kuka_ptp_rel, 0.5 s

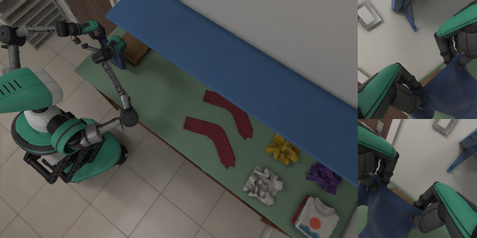R joints 106 32 -46 101 54 -87 43, 652 -65 213, 26 20 -94, 93 20 30, 3, tips 16 29 123, 21 47 125, 4 47 125, -13 48 122, -27 49 110. L joints 141 41 -91 101 76 -62 56, 651 45 212, 26 -20 -94, -93 22 -30, 3, tips 17 -30 123, 21 -48 125, 4 -48 126, -13 -48 122, -28 -49 109. Torso joints 62. Base. Camera 295 -764 1219, 21 17 -96, 60 -80 0

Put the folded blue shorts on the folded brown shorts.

R: PTP_REL {A1 -3.79, A2 -0.07, A3 -1.58, A4 -3.01, A5 -3.73, A6 6.64, A7 -2.45}
R: GRIP(0.0)
L: PTP_REL {A1 -4.64, A2 -2.00, A3 -1.47, A4 -3.98, A5 -4.46, A6 5.21, A7 -0.91}
L: GRIP(0.0)
SET_base({forward -0.1, left -0.3, turn_left -0.01})
